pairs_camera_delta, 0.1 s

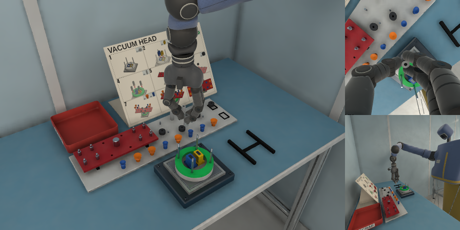R 37 -3 939, 5 78 62, 96 13 -24, 0, tips 0 -12 177, 15 9 178, -15 12 178. Base. Camera 755, 0 -78 -63

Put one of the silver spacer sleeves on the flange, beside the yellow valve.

position x=+23 y=+16 z=-36 rotation rx=-0.5 ry=-0.1 rz=-0.6 thumb thumb_x=+0 thumb_y=+7 thumb_z=-3 index index_x=+0 index_y=-5 index_z=-2 middle middle_x=+0 middle_y=-6 middle_z=-2 | base forward=+0 left=+0 turn_left=+0.0
